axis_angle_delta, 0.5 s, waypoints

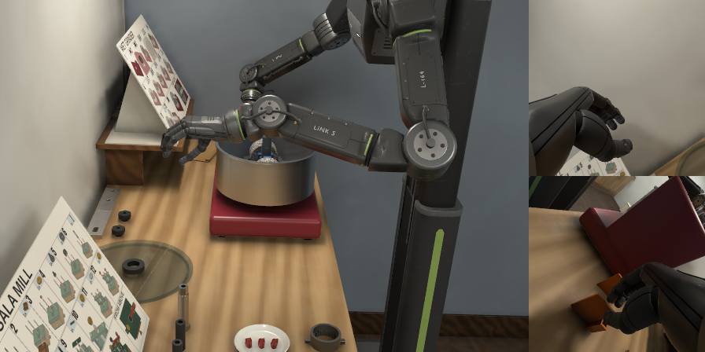R 344 -403 69, 19 13 -97, -17 98 10, 11, tips 13 28 104, 20 51 105, 5 52 105, -8 34 55, -18 33 50. L 501 309 303, 57 0 -82, -82 0 -57, 22, tips 12 -22 104, 18 -57 106, 3 -57 106, -11 -58 102, -23 -59 92. Base. Camera 385 1511 795, -4 -91 -40, -100 3 5

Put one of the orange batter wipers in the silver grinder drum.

right position: 0.0 0.0 -1.3; rotation: -0.97 -0.21 -0.07 0.2; gripper: 0.0; thumb: 0.0 0.6 0.1; index: 0.0 -0.8 0.0; middle: 0.0 -0.9 0.1; ring: 0.0 0.0 0.1; little: 0.0 -0.1 0.0
left position: 0.0 0.0 0.0; rotation: -0.67 -0.71 -0.23 0.1; index: 0.0 0.0 0.0; middle: 0.0 0.0 0.0; little: -0.1 0.0 0.0
base: 0.0 0.0 0.0
